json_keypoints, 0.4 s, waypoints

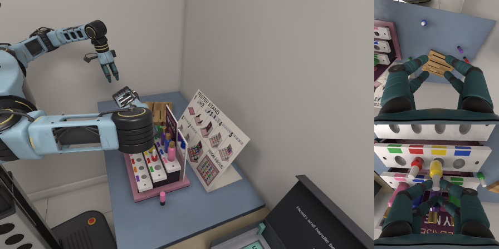R 479 -146 175, 40 -20 -90, 24 96 -11, 9, tips 18 -13 130, 19 12 130, -19 7 131, -19 -4 131. L 453 219 311, 15 -2 -99, 10 100 0, 30, tips 18 23 131, 19 -23 131, -19 -23 131, -19 23 131. Base. Camera 168 -742 767, 50 61 -61, 80 -59 7
{"right": {"points": [431.7, -121.4, 282.6, 475.9, -159.6, 176.8, 482.9, -131.6, 173.6], "thumb": [18.3, -13.1, 130.1], "index": [18.6, 12.1, 130.4], "middle": [-18.6, 7.2, 130.6], "ring": [-18.6, -3.6, 130.7]}, "left": {"points": [435.0, 221.6, 429.5, 455.6, 244.1, 310.8, 450.7, 194.6, 311.0], "thumb": [18.3, 22.9, 131.1], "index": [18.6, -23.1, 130.7], "middle": [-18.6, -23.2, 131.0], "ring": [-18.6, 23.2, 131.0]}, "base": [0.0, 0.0, 0.000]}

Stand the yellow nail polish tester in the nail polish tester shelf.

{"right": {"points": [434.2, -123.5, 276.0, 479.0, -155.3, 168.9, 483.8, -136.0, 167.0], "thumb": [18.3, -2.8, 126.0], "index": [18.6, -4.4, 122.8], "middle": [-18.6, -9.2, 122.2], "ring": [-18.6, 13.6, 121.3]}, "left": {"points": [434.8, 221.5, 429.6, 455.5, 244.3, 310.9, 450.6, 194.3, 311.1], "index": [18.6, -23.4, 130.7], "middle": [-18.6, -23.5, 131.0], "ring": [-18.6, 23.8, 130.9]}, "base": [-0.1, 0.1, 0.000]}
